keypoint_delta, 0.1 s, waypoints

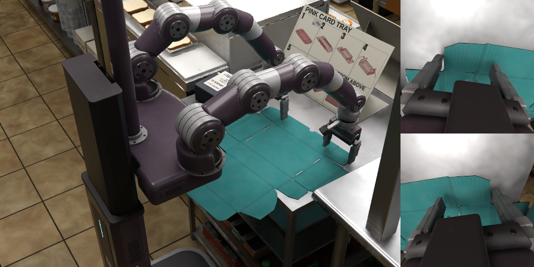R 407 1258 1396, -6 100 6, 64 8 -76, 94. L 215 1259 1628, 5 100 -6, 63 -8 -77, 94. Base. Camera 1287, -3 64 77, 100 4 0

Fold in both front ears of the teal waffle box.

R498511503500501500499500500 L502512497502500501501501500 B500500500
